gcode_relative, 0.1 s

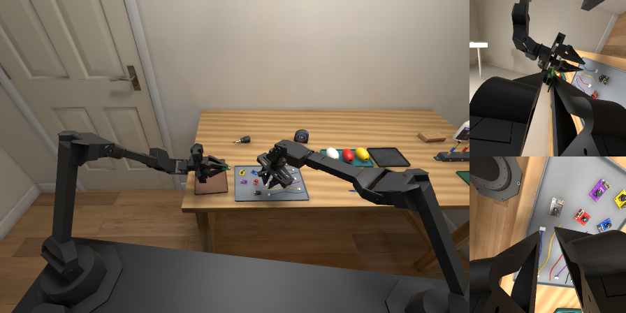R 447 -54 73, 8 12 -99, 72 68 14, 20. L 432 109 168, 4 -100 7, 1 -7 -100, 9. Camera -124 10 714, 74 9 -66, 12 -99 0

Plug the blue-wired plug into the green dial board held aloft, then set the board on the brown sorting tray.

T1 G91 G1 X1.9 Y-4.9 Z-5.4 A-1.7 B1.0 C-8.1 S20.3
T2 G91 G1 X0.0 Y0.0 Z0.0 A0.0 B0.0 C0.0 S4.8
